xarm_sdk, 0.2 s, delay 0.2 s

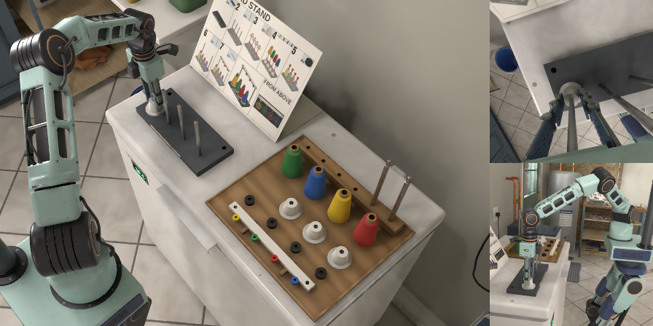R 492 380 63, 0 0 -100, -9 -100 0, 36. Base. Camera -35 -552 1209, 40 42 -82, 72 -70 -1
arm.set_servo_cartesian([491.9, 380.0, 63.3, 179.7, 0.0, -5.4])
arm.set_gripper_position(219)
base.move(0.0, 0.0, 0.0)

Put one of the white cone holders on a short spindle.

arm.set_gripper_position(325)
base.move(-0.1, 0.2, 0.0)
